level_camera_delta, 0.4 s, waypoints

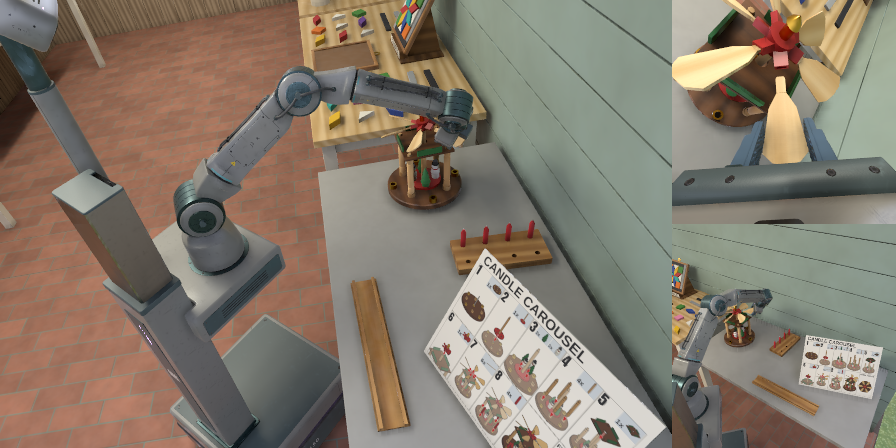R 209 776 1148, 10 76 65, 60 -56 56, 46. Base. Camera 1027, -10 67 73, 99 14 0

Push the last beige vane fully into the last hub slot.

R502499504501498499490 B500500500
